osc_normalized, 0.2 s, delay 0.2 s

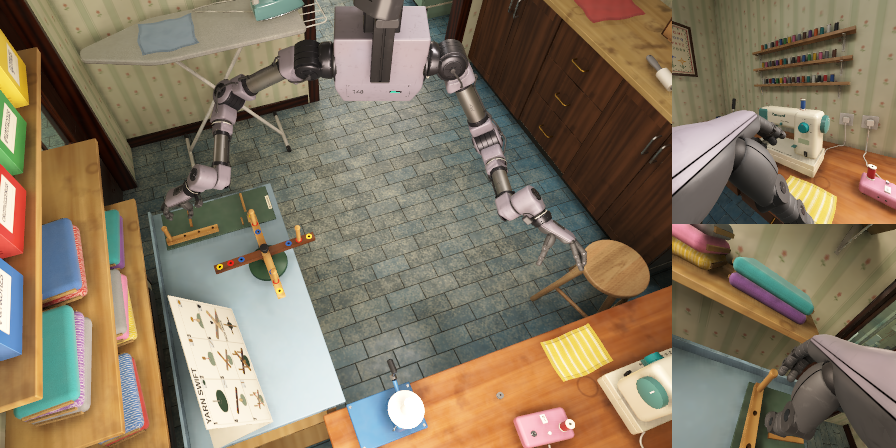R 342 -704 178, 8 -10 -99, 8 -99 11, 50, tips 14 14 124, 23 79 125, 5 79 125, -11 40 66, -27 38 59. L 589 559 294, 70 5 -71, -29 -89 -34, 96, tips 15 12 123, 26 -105 124, 5 -106 125, -16 -106 122, -40 -102 103. Base. Camera 1272 -108 1573, -54 -2 -84, -1 100 -1

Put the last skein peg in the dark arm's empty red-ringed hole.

[-0.030, -0.181, -0.110, 0.000, 0.000, 0.000, -0.05, 0.000, 0.000, 0.000, 0.000, 0.000, 0.000, 0.000, 0.000, 0.000, 0.000, 0.000, 0.000, 0.000, 0.000, 0.000, 0.000, 0.000, 0.000, 0.000, 0.000, 0.000, -1.00, 0.000, 0.000, 0.000, 0.000, 0.000, 0.000, 0.000, 0.000, 0.000, 0.000, 0.000, 0.000, 0.000, 0.000, 0.000, 0.000, 0.000, 0.000]
